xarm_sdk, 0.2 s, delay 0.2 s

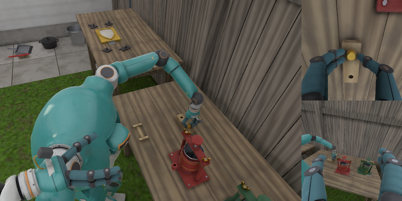R 186 -252 1336, 77 63 -10, 64 -74 21, 126, tips 0 -75 146, 12 74 147, -12 74 147. L 506 332 802, -1 0 -100, -87 -49 1, 30, tips 0 23 144, 12 -24 145, -12 -24 146. Base. Camera 321 -510 1794, -6 72 -70, 99 13 5
right.set_servo_cartesian([185.7, -252.4, 1336.2, 115.3, -76.8, 104.6])
right.set_gripper_position(850)
right.move_thumb(0.0, -74.9, 145.6)
right.move_index(11.5, 73.6, 146.7)
right.move_middle(-11.5, 73.6, 146.7)
left.set_servo_cartesian([506.0, 331.8, 801.8, 179.6, 0.3, -60.5])
left.set_gripper_position(203)
left.move_thumb(0.0, 22.9, 143.8)
left.move_index(11.5, -24.5, 145.5)
left.move_middle(-11.5, -24.1, 145.7)
base.move(0.0, 0.0, 0.0)

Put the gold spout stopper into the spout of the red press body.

right.set_servo_cartesian([185.5, -252.5, 1336.3, 115.2, -76.9, 104.7])
left.set_servo_cartesian([505.9, 331.8, 797.2, 179.7, 0.3, -60.5])
left.set_gripper_position(240)
left.move_thumb(0.0, 26.7, 145.3)
left.move_index(11.5, -25.8, 146.2)
left.move_middle(-11.5, -26.4, 146.4)
